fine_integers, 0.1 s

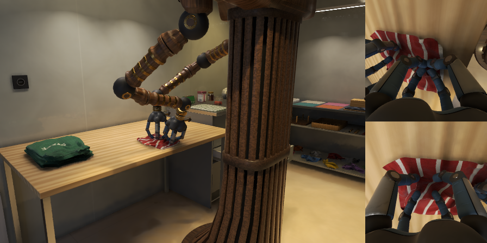R 647 -15 824, 0 0 -100, -72 70 0, 54, tips 0 -37 179, 37 0 179, 0 36 179, -36 0 179. L 508 -11 826, 44 0 -90, -63 -71 -31, 5, tips 0 13 173, 9 3 171, 0 -12 173, -15 0 174. Base. Camera -684 1085 1319, 69 -69 -22, -71 -70 0
64740,-1547,82363,12218,-28935,19,5371,0,-3685,17875,3677,-11,17887,22,3646,17892,-3636,21,17863,50759,-1089,82616,-26900,10992,-6184,535,0,1294,17293,895,284,17117,30,-1202,17285,-1455,22,17384,0,0,0

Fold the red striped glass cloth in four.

64746,-1525,82076,12209,-28927,34,5384,0,-3650,17873,3647,-11,17881,23,3624,17882,-3616,20,17854,50767,-1088,82602,-26895,10987,-6185,0,0,-545,15953,-1892,12,14902,-4,1802,14880,1844,29,14846,-1,1,-1
